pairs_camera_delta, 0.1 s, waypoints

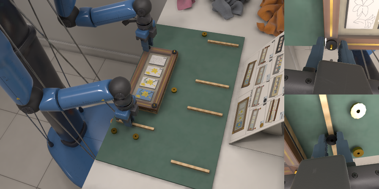R -50 105 1206, 11 57 81, -33 79 -51, 21. L 27 -222 1390, 11 57 82, -48 75 -46, 30. Base. Camera 1074, -11 -57 -82

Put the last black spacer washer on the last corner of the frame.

R: position x=-3 y=-16 z=-13 rotation rx=+0.2 ry=+0.0 rz=+0.0 grip=-21 | L: position x=+7 y=-12 z=-12 rotation rx=-0.1 ry=+0.4 rz=+0.6
